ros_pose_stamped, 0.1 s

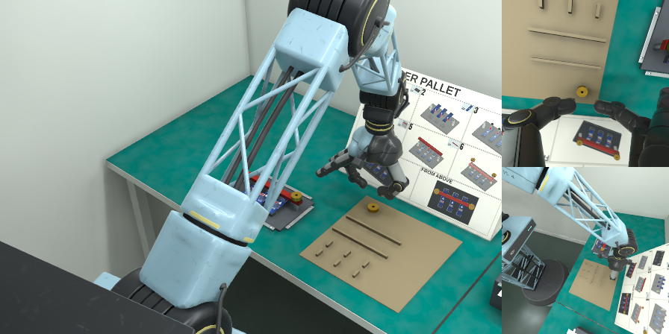R 781 -20 66, 0 3 -100, 14 99 3, 28, tips 0 -27 158, 30 124 157, 0 24 160, -30 125 157. Camera -319 -404 1022, 67 43 -61, 50 -86 -6
pose: {position: {x: 0.7812, y: -0.0204, z: 0.0655}, orientation: {x: -0.071, y: -0.997, z: -0.016, w: 0.003}}
gripper: {position: 0.0275}
thumb: {thumb_x: 0.0000, thumb_y: -0.0268, thumb_z: 0.1582}
index: {index_x: 0.0303, index_y: 0.1244, index_z: 0.1572}
middle: {middle_x: 0.0000, middle_y: 0.0240, middle_z: 0.1600}
ring: {ring_x: -0.0303, ring_y: 0.1249, ring_z: 0.1567}

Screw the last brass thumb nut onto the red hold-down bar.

pose: {position: {x: 0.7839, y: -0.0251, z: 0.0332}, orientation: {x: -0.001, y: -1.000, z: -0.018, w: 0.003}}
gripper: {position: 0.0276}
index: {index_x: 0.0303, index_y: 0.1237, index_z: 0.1572}
middle: {middle_x: 0.0000, middle_y: 0.0241, middle_z: 0.1599}
ring: {ring_x: -0.0303, ring_y: 0.1241, ring_z: 0.1566}
